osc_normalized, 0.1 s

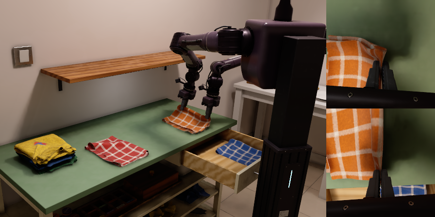R 422 136 847, 6 10 -99, 53 -85 -5, 3. L 582 230 848, 16 16 -97, 53 -84 -5, 6. Base. Camera -1186 856 1492, 91 -26 -33, -26 -97 4

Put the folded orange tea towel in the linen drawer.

[0.000, 0.000, 0.000, 0.000, 0.000, 0.000, 0.93, 0.000, 0.000, 0.000, 0.000, 0.000, 0.000, 0.87, 0.000, 0.000, 0.000]
